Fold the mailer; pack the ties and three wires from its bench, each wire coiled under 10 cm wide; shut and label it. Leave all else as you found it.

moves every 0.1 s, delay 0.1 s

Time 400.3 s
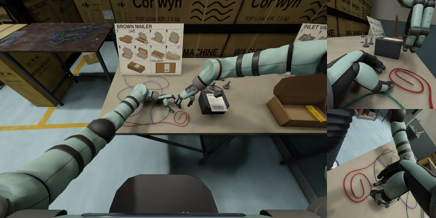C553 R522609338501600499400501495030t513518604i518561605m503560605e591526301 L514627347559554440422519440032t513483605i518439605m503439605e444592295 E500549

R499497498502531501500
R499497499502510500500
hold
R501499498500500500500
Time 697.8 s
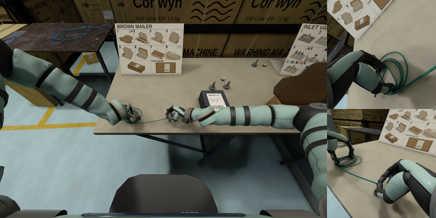C553 R503624330433573486472492596000t515533591i516542592m505537555e604568291 L454627335501600500523500403041t513488604i518434605m503434605e410529304 E500549

R509500498501502503500 L500501497500479501500m500498500e511510506
Rt500504498i501496497 L500500498500494500500t500502501
Rt500503498m500500501 L499500498
Rm500500502 Lm500499500
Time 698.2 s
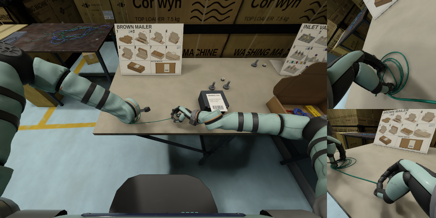C553 R508624330429570490476490597000t515533591i516542592m505537553e608571285 L454628334500600500557500418041t513487604i518434605m503433606e412534306 E500549

hold
Rm500500502
R499499499 Lt499503500m500499500
R498499499t500503499
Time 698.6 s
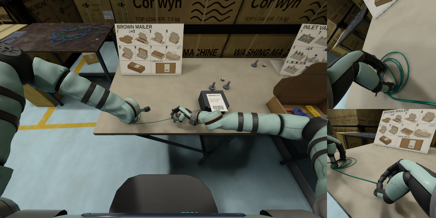C553 R508624330429570490476490597000t515532590i516542592m505537555e608572285 L454628334500600500558500418040t514487605i518434605m503433605e413534306 E500549

Lt499503499m500500501
Lt498503499m500500501
Lm500501500
L500500499500503500500
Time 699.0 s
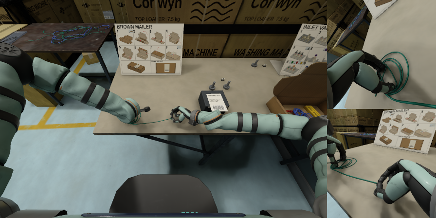C553 R508624330429570490476490597000t515532590i516542592m505537556e608572285 L454628334500600500558500418041t513487604i518434605m504434606e413534306 E500549

R499499499500500501500 L500500499500522500500
R499499499501500502500 L499500499500544500500t499501500e467500485
R497498499 L498500499500555500500m500499500
R496498499501500502500 L498500498500558499500e467493479
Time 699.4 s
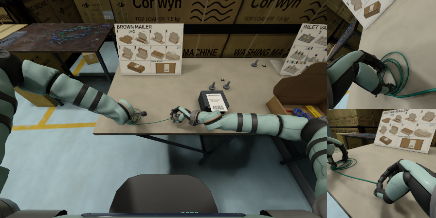C553 R507625330428569490476489597000t515532590i516542592m505537556e608573284 L454628334500600500528500404041t513489604i518434605m503435605e405534303 E500549

R496499499501499502500 L499500499500558499500t498500500
R497499500501499502500 L499500499501559499500t497499500
R495499500502500502500 L499500499501559499500
R493499500502500502500 L498500500500558500500m500499500
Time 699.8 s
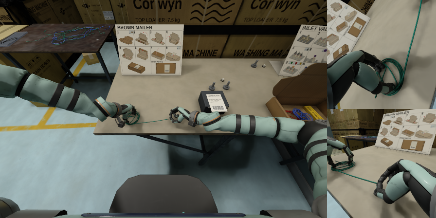C553 R506625330426567490476487596000t515532591i516542592m505537556e608575284 L455628335500600500445500417041t514488604i518434605m503435605e395530296 E500549

R492500500501500502500t500504498e497505501 L498500501500558500500t495500501e515498510
R491500500502500503500i501495497e494510500 L498500500500559500500
R488500500502500503500i501496497m500500499e493514498 L498500499499559500500t496502500
R486499499502500502500t500503499e491514499 L499500499500558500500m500501500
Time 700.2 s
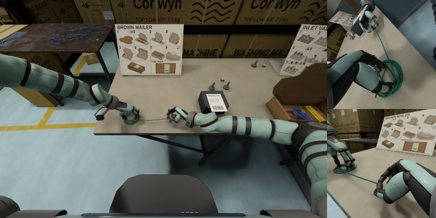C553 R502625330424564492476484596000t515532591i516542592m505537556e605579283 L454628334500600501401500489039t513486605i518434605m503434605e401528299 E500549

R486500499502499502500m500499500 L499500500500558500500e530520518
R485500500502499503500m500500501 L500500500499558500500
R483500500502500503500 L500500499500558501500t498502500e537519516
R483500499502500502500 L501500499500555501500
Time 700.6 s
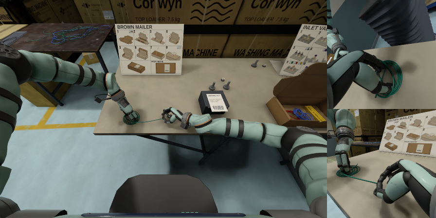C553 R496625331422562493476480595000t515532591i517542592m505537556e601585283 L454628334501600500428500569039t511486604i517435605m503435605e413535306 E500549

R489500499 L501500499499536501500t498503500
Rt500504498i500495497 L500500499500514501500t499503500
Rt500503498i500496497 Li501498500
hold
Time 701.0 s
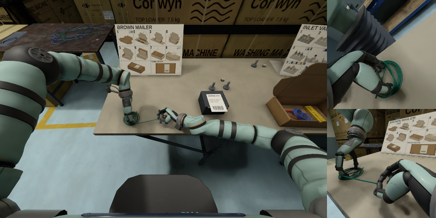C553 R491626331421560494476478595000t515532591i517542592m505537556e597589283 L454628334500600500473500596039t511487604i517435605m503435605e423538309 E500549

Lt500502500m500499500
hold
hold
R501498499 Lt500503501i501497501
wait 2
Rt500504498 Lt501503500
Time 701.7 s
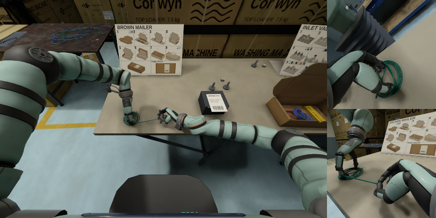C553 R491626331421560494476478595000t515532590i516542592m505537556e597589283 L454628334500600500473499596039t512487605i518435606m503435605e423538310 E500549

Rt500503499 Lm500499501
R496499500 L500500499500510500500i501497500
R488499501501501501500 L499500499500530500500e517506504
R482499501501502501500 L499500499500545500500
R481500501501502500500t500504498 L500500499500550500500
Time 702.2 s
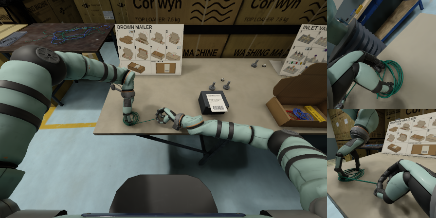C553 R488626331420560495477478595000t515532591i516542592m505537556e595590283 L454628334500600500502500600039t514487605i518434606m503435606e427538310 E500549

R482499501502502500500i501495497 L501500499500551500500m501498500e523496502
R483499501t500505498m500500499 L500500499500552501500t497503500m501497500
R485500501501502501500t500506497i501494496m500500498 L499500498500552501500t497504500
R487499501501502501500 L500500498500551501500t496504500m500496500
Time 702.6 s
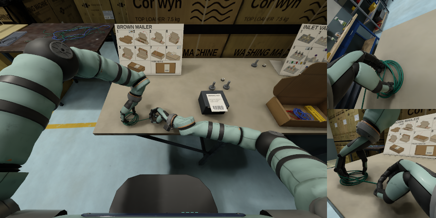C553 R479626332420560498479476595000t515532591i516542592m505537556e588595284 L454628334500600500571500571039t515487605i518434606m504436605e436535311 E500549

R489499501501502501500t501507496i502493495m500500498 L500500499500551500500
R491500501501502501500 L499500499500551500500m500495500e504485497
R493500501501502500500 L499500498500552501500t496503499e497486497
R492499501501502500500 L499500498500552501500i500499499m500494500e492491498
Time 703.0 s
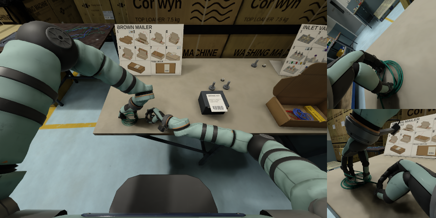C553 R475627333419558501483475595000t515532591i516542592m506537554e583599283 L454628334500600500600500502039t513487605i518434606m504436605e440527310 E500549

R490500501501502500500m500501499 L500500499500551500500m500494501
R487500501502502501500 L500500499501551500500t497504500e490488497
R485500501t500505498i501495497e484505500 L499499498501551500500i500499500
R482499500501502500500t500505497i501494496 L499500497500551500500m499495500e476492496
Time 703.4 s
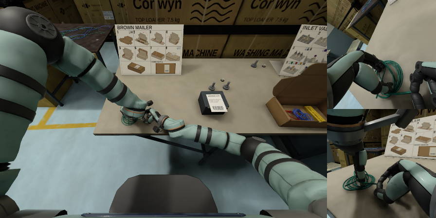C553 R470628333418558504485473595000t515532591i516542592m506538553e578602282 L454629335500600501574501432039t513486604i518434605m504434605e437522308 E500549

R485500500t501506497 L499500497499542500500e466500496
R492499501 L498500498500522500500t495506500m499496500
R498499501 L499500498t494506501i500500501
Rt501507496i502493495 Lt493507501i500501501
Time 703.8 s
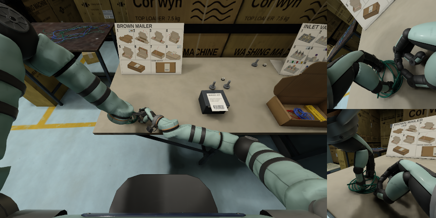C553 R465627333419558505486472595000t515532591i516542592m506538553e573603283 L454627334500600500535500406039t515485604i518433605m503434605e428519306 E500549

Lt493507500
R499499501501501500500 Lt493508499i501501500
R494499503502503499500 Li501501500m500498501
R491499505503504498500 Lt493509499
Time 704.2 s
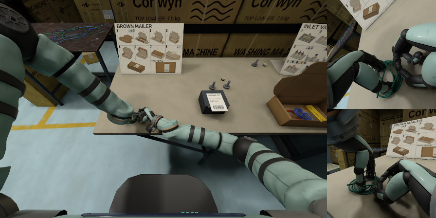C553 R464627334419558507487471595000t515532591i516542592m506538553e571603283 L454627334500600500535500406039t513485605i518433606m503433605e427519306 E500549

R491499505503504498500 Li500501500
R491499504503504498500 Li500501500m500498500
R492499504502503498500 Lt495509500m500498500
R494499504501503499500 Lt496510500m500499500
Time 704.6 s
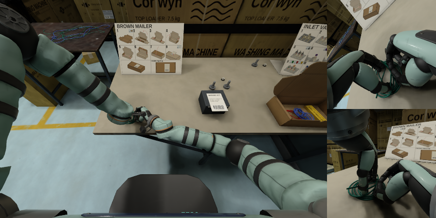C553 R460627336421560513492468594000t515531590i516542592m506538552e566606282 L454627334500600500535500406038t511485604i518434606m504433606e427519307 E500549

R497499503
Lt496511499
Lt497511499
hold
Rt500508497i501496496m500499501 Lt500502500i500501500m500500499
R500499500t500503499i500502498m500499504 Lt501493499i500505499m500503499
R500499499t500498500i499509500m500499507 Lt502486497i500510498m500505499
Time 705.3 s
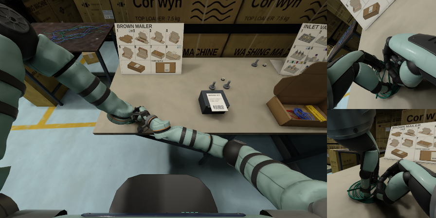C553 R458627336421560515493467594000t515531590i516541592m506538553e563606281 L454627334500600500535500406038t512485604i518435606m504434605e427519307 E500549

Rt500495500i499511500m500499505 Lt502482496i499514497m500507499
Rt500494501 Lt501488497i500509498
Rm500500502 Lt500497500i500504500m500503500
R506496499499499499500t500496500i500503500m500500504 Lt499515503i501490502m500497501
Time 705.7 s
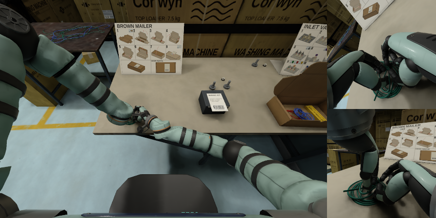C553 R458627336422560515493468594003t515528590i515551592m506536559e563606281 L454628334500600500535500406013t514469601i517446603m504440604e427519306 E500549

R517491499498499497500t499495500i499503500e518486510 Li500488503m500495502
R524488499497500496500 Li500487502
R516492499t500498500 Lt500508501i500491501m500496501
R505497499i500501500 Lt500506501
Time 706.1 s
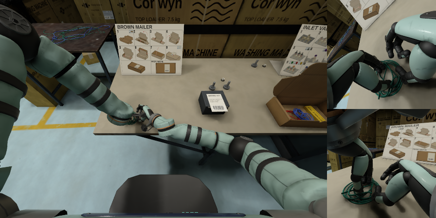C553 R465625337424563513492470595010t514523590i514555592m506536562e570603284 L454628334500600500534500406030t513481604i518437606m504437606e427520307 E500549

Lt500506501
L499499499
L500499499t500506501m499499500
Li501498500
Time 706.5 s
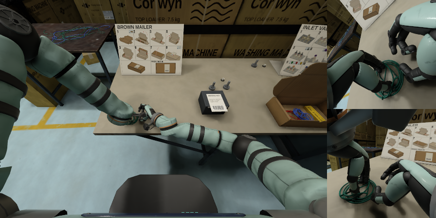C553 R466625336424564513492471595011t515523590i514556592m506536562e571602284 L454628334500600500534500406034t513482604i518435606m504437606e427520307 E500549

hold
Lt499506500i501499500
R501499499 Li500499500
R509496498499500499500 L500500499t500507500i500500499
R518492498497500497500 L500501499500499500500t500504500i500501500m500500501e496507501
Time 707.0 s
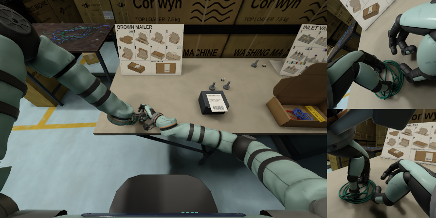C553 R466625336424564513492471595011t515523590i514556592m506536562e571602284 L454628334500600500534500406034t513483604i518435606m503437605e427520307 E500549

R525490497496499496500 L500500499500483500500t500498500i500502500m500501500
R528490498495499496500 L500500499500463500500t501491498i500506499m500503499
R529490498495499496500 L501498499500453500500t502481496i500512498m500506498
R530490498496499496500e527476508 L500496499500453500500t503473491i499518495m500510497
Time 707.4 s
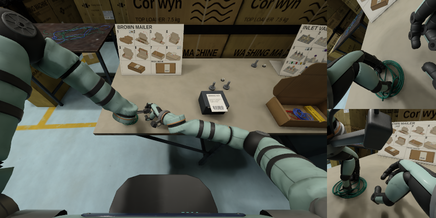C553 R476622336428568509490477597011t515523590i514556592m506536562e581597287 L454628334500600500558500419031t513481604i518438605m503438605e429522308 E500549

R529489498496499495500 L500491499500459500500t502477491i499516495m501510497
R528489497495500495500 L500486498500466500500t499512504i500495502m500499502
R528489497495500495500 L500480498500474500500
R528490497496499495500 L500474499500480500500
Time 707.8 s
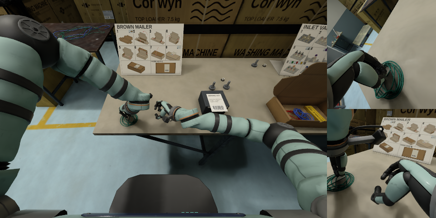C553 R489618334432573503488484598011t515523590i514556592m506536562e592587288 L454625334500600500595500468000t514461599i517451602m504448603e432525309 E500549

R519493498497499497500 L500476501500472500500
L501488501500476500500
L500497501
hold
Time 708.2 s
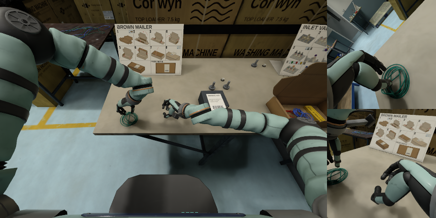C553 R497615334435576500487489598011t515523590i514556592m506536562e599580289 L454617335500600501600500504023t513479605i517443605m503442605e432522308 E500549

L499499499500500500500
hold
hold
L500497499500495500500
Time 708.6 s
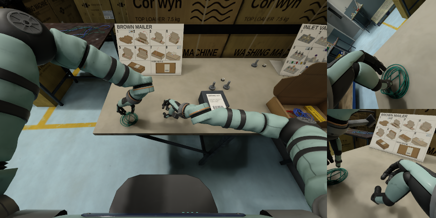C553 R497615334436576500487489598011t515523590i514556592m506536562e599579288 L454617335500600500600500505024t513479605i517443605m503442605e432522308 E500549

L500496500500489500500
R499498499 L501496501500485500500
L501495501500484500500
L501493503500472500500
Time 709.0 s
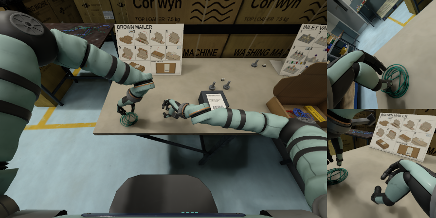C553 R497615334436576500487489598011t515523590i514556592m506536562e599579288 L455616335500600500598500520024t513479605i517443605m503442605e433523308 E500549

L502490505500455500500
L503488505500446500500
L503488506500444500500
L502490505500444500500
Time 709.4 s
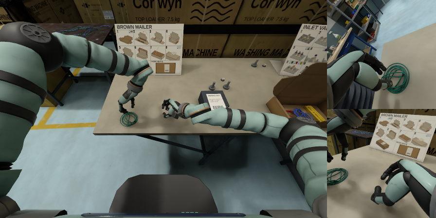C553 R497615334435576500487489598011t515523590i514556592m506536562e599579289 L456612337500600500569500572024t513479605i517443605m503442605e432528309 E500549

L502492504500444499500
L500494502500444499500
L499497499500444500500
L499499498501444500500
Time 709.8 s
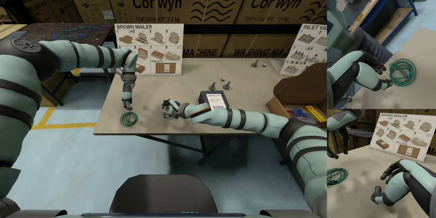C553 R497615334435576500487489598011t515523590i514556592m506536562e599579288 L457609339500600500491500600024t513479605i517443605m503442605e421535308 E500549

L499499499501445499500
L499498499500461498500
L500498498500483499500
hold
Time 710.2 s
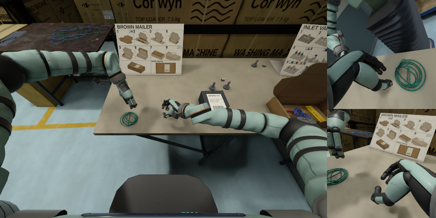C553 R497615334436576500487489598011t515523590i514556592m506536562e599579288 L457609340500600499425500567024t513479605i517443605m503442605e404538302 E500549

hold
Rt500499500i500501500 L487491496500493500500
R499498499501499499500t499496500i499504500 L472482492500486500500t500503500i500497500m500497500
R492498498503493496500 L466479490501483499500
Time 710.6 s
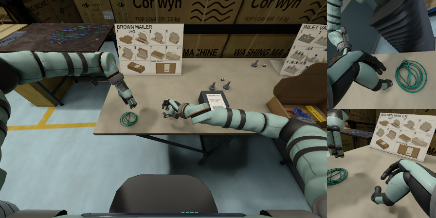C553 R497615334435576500487489599011t515522590i514556592m506536562e599579288 L455608339499600499420500560024t513479605i517443605m503442605e400537300 E500549

R486498498505487493500 L466479490501483499500
R485498499506485492500 L468480489500483500500
R486498499506485492500 L469482488499483500500
R486498499505485491500 L469484486499483500500e477486468
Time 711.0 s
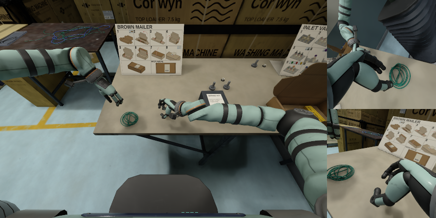C553 R493615334443582495470485594017t514519590i514560592m506536562e596574294 L441599335500600501407500538029t513482605i518440605m503440605e386531287 E500549

R485497499505484491500 L469485482499483500500e479487467
R485497498506484491500 L470487479500483500500e478492462
R485497498506485492500 L471489477500483500500e480494460
R485498498505485492500 L471491476499484500500
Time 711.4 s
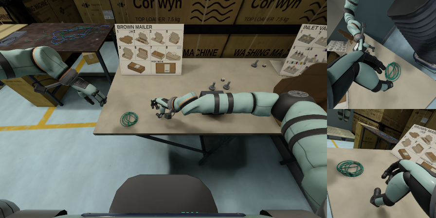C553 R486615333456589491447482583017t514519590i514560592m506536562e588563302 L427593328500600501401500512030t513482605i518440605m503439605e375526271 E500549

R485498498505484491500 L471490476499484500500
R485499498506484491500 L472491476500483500500
R485499498506485492500 L472491476500483500500
R486500498505485492500 L472490476499483500500
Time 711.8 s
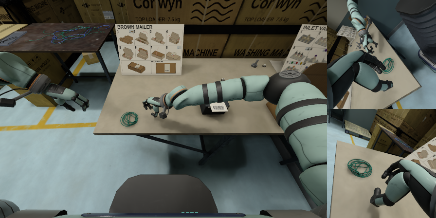C553 R480616333470595490426484566017t514519590i514560592m506536562e578551308 L414590318500600501401500486030t513482605i518440605m503439605e369523251 E500549

R486501497505484491500 L472490476499483500500
R486502497506484491500e452460503 L472491476499484500500
R487503498506485491500e453466499 L471491475499484500500
R487503499506485492500e468490499 L471490476500483501500
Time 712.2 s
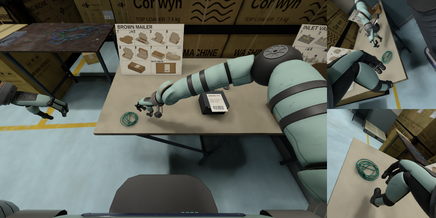C553 R473617333485599492411490545017t514519590i514560592m506536562e561536311 L401586308500600500408501461030t513482605i518440605m503439605e367523232 E500549

R486505498506485492500 L474491478500484501500t500497500i500503500m500503500
R482510496505487493500 L486493486500490500500t500494499i500502500m500502500
R479513496503491495500 Lt500497500m500502500
R485509498502495498500 Li500501500m500501500
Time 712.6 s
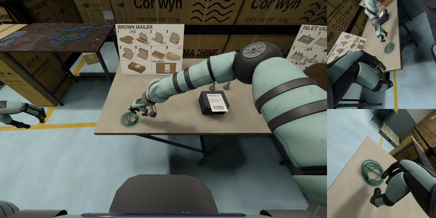C553 R467621333498600499403498525017t514519590i514560592m506536562e550538312 L390583299500600501419501442026t513480605i517441605m503441605e370522217 E500549

hold
hold
hold
hold
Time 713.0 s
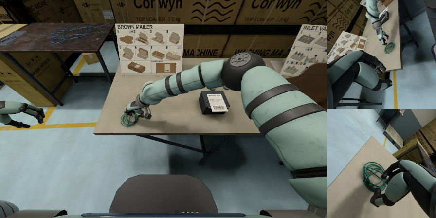C553 R463623332500600500402500520017t514519590i514560592m506536562e547542311 L390583299500600500419500442024t513479605i517442605m503442605e370522217 E500549

hold
hold
hold
hold
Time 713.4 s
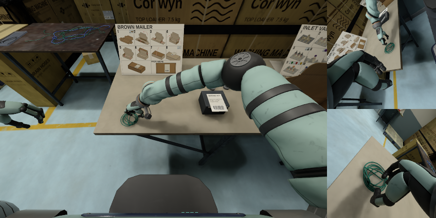C553 R463623332500600500402500520017t514519590i514560592m506536562e546542311 L390583299500600500419500442024t513479605i517442605m503442605e370522217 E500549

R502498498
hold
hold
R502508500
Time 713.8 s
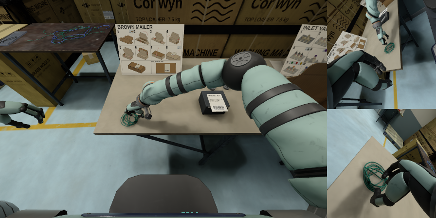C553 R463623332500600500402500520017t514519590i514560592m506536562e547542311 L390583299500600500419500442024t513479605i517442605m503442605e370522217 E500549

R502517500
R502515499
R502509499
R501507499
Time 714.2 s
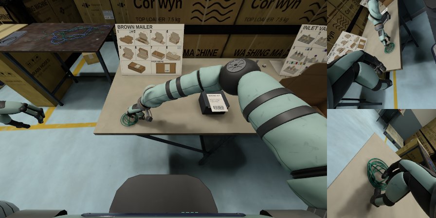C553 R463629332500600500402500520017t514519590i514560592m506536562e546546311 L390583299500600500419500442024t513479605i517442605m503442605e370522217 E500549

R501506499
R501503499
hold
hold
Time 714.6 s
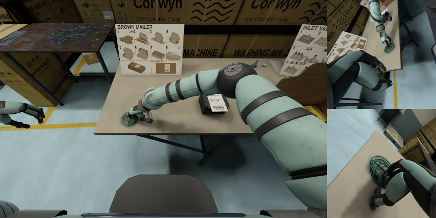C553 R463632333500600500402499520017t514519590i514560591m506536562e546549311 L390583299500600500419500442024t513479605i517442605m503442605e370522217 E500549

Rt500502500i500497500
Rt501505500i501495500
hold
Ri501495500
Rt500502500i500496500
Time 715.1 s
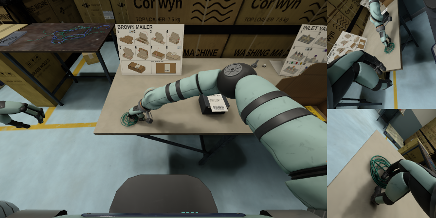C553 R463632333500600500402500520011t514523590i515555591m506536562e546549311 L390583299500600500419500442024t513479605i517442605m503442605e370522217 E500549

Ri500496501
Rt500502500i500496501
Rt500503500i500496500
Rt500504500i500495500
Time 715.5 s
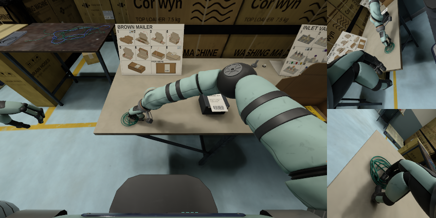C553 R463632332500600500402500520006t514525590i515551591m506536562e546549311 L390583299500600500419500442024t513479605i517442605m503442605e370522217 E500549

Ri500495500
Rt500503500
Rt500503500i500496500
Rt500504500i500495500
Rt501505500i501495500
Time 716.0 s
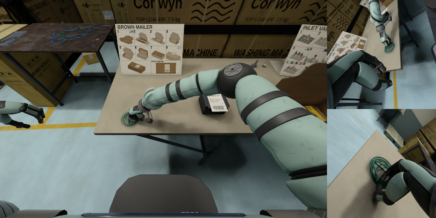C553 R463632333500600500402500520001t514528591i516546592m506536562e546549311 L390583299500600500419500442024t513479605i517442605m503442605e370522217 E500549

Rt501500499i501495499
Rt500502499i500498499
Rt501505497i501496497m500500499
Rt501508496i501494496m500500497
Rt501509496
Rm500500497
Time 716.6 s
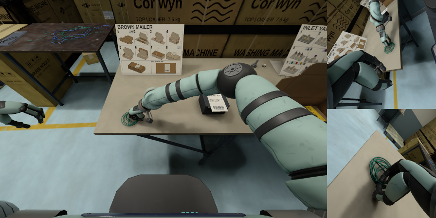C553 R463632332500600500402500520000t515528590i516544592m506537561e546549311 L390583299500600500419500442024t513479605i517442605m503442605e370522217 E500549

Rm500500497
hold
Rm500500497
hold
R501495499m500500497
R501491499
